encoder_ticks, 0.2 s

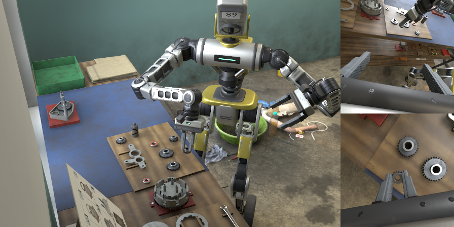R joints 69 26 -71 101 -126 95 67, 500 -79 922, 35 -1 -94, -1 -100 0, 21. L joints 23 54 10 112 -72 93 -26, 397 257 1070, 24 -78 -57, -91 -39 16, 110. Torso joints 399. Base. Camera 1705 242 1864, -81 -26 -53, -30 95 -2
2834,2343,1244,3191,610,3130,2812,21,2305,2659,2165,3327,1230,3110,1748,110,399,0,0,2048

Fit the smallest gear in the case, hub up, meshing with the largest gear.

2838,2430,1279,3264,644,3162,2825,0,2305,2659,2165,3328,1230,3110,1748,110,399,0,0,2048
